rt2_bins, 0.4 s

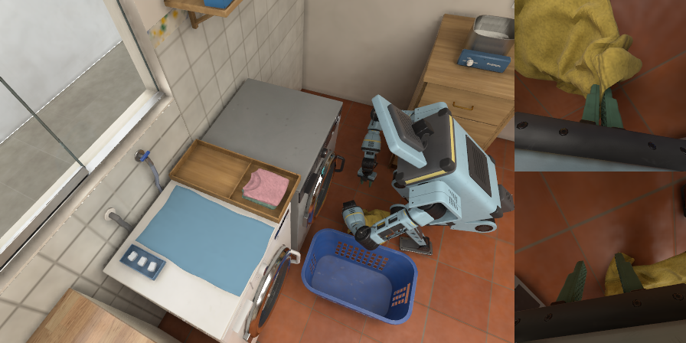R 367 -184 182, -13 7 -99, -94 31 15, 44. L 413 86 150, -23 -14 -96, 84 48 -27, 5. Base. Camera 584 1070 2023, 24 -53 -82, -95 -28 -10

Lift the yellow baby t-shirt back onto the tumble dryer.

0 143 169 99 145 116 112 154 128 128 128 128 128 128 239 128 128 128
